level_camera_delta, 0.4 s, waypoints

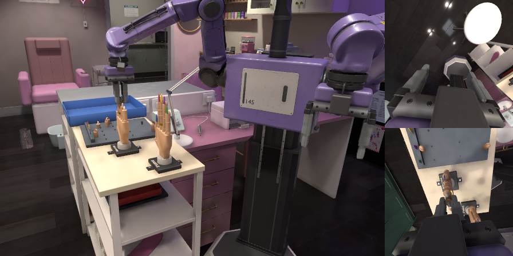R -260 269 1018, -1 100 0, 87 1 48, 16. L 295 231 537, 0 100 0, -86 0 51, 94. Base. Camera 475, 1 35 94, 100 -2 0

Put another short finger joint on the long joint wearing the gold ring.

R499499500500500499484 L498500500500500500500 B500500500
